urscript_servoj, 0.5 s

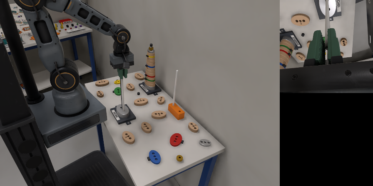R joints 19 -15 141 0 54 -97, 294 -79 266, 0 1 -100, -98 21 0, 9. Torso joints 476. Base. Camera -155 -781 723, 51 65 -56, 79 -62 0
servoj([0.3302, -0.2645, 2.4605, 0.0074, 0.9467, -1.6890])
rq_move(231)
set_torso([0.476])
set_base([0.000, 0.000, 0.0000])

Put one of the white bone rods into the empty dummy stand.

servoj([0.3300, -0.2741, 2.4521, 0.0073, 0.9649, -1.6887])
rq_move(217)
set_base([0.000, 0.000, -0.0001])
